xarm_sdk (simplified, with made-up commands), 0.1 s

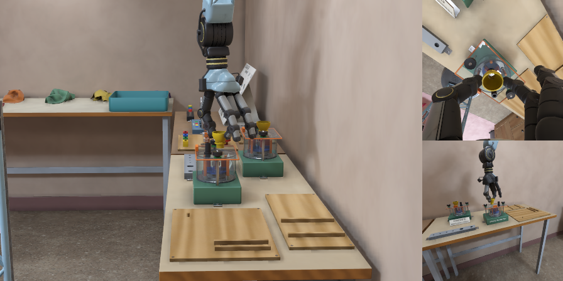R 547 -87 175, 3 -7 -100, 42 -91 8, 39, tips 0 -32 175, 30 94 176, 0 30 177, -30 95 177. Camera 5 -1648 484, 31 93 -20, 95 -31 0
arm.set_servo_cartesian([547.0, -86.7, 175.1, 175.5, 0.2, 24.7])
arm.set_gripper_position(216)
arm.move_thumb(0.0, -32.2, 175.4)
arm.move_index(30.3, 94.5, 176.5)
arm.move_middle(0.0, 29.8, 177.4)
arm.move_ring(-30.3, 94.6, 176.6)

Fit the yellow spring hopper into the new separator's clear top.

arm.set_servo_cartesian([547.1, -86.7, 171.9, 175.6, 0.0, 24.7])
arm.set_gripper_position(135)
arm.move_thumb(0.0, -14.4, 170.5)
arm.move_index(30.3, 94.2, 176.6)
arm.move_middle(0.0, 4.4, 169.0)
arm.move_ring(-30.3, 94.2, 176.8)
